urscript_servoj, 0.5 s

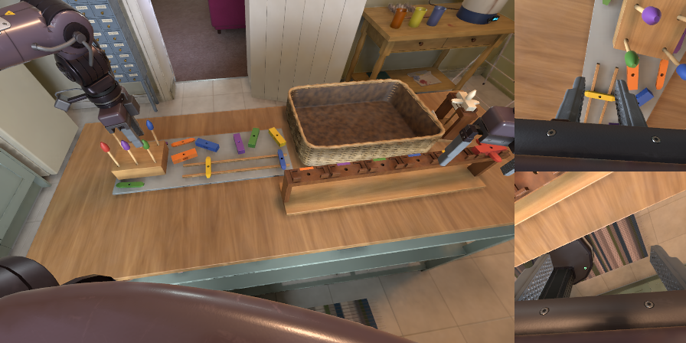R joints 141 50 -142 94 -79 29 122, 495 -364 1176, 0 0 -100, 0 -100 0, 110. L joints 126 67 -130 91 -80 17 48, 481 419 1100, 2 -9 -100, 89 45 -2, 33. Torso joints 837. Base. Head 12 54. Camera 127 16 1541, 57 12 -81, 21 -98 0
servoj([2.4585, 0.8681, -2.4788, 1.6346, -1.3785, 0.5133, 2.1362]) # right
rq_move(0) # right
servoj([2.1966, 1.1628, -2.2626, 1.5848, -1.4020, 0.3042, 0.8381]) # left
rq_move(179) # left
set_torso([0.837])
set_base([0.000, 0.000, 0.0000])
set_head([0.2084, 0.9457])

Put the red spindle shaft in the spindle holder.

servoj([2.4573, 0.8671, -2.4791, 1.6330, -1.3782, 0.5134, 2.1355]) # right
servoj([2.1289, 1.2443, -2.2418, 1.2346, -1.4070, 0.2863, 1.0063]) # left
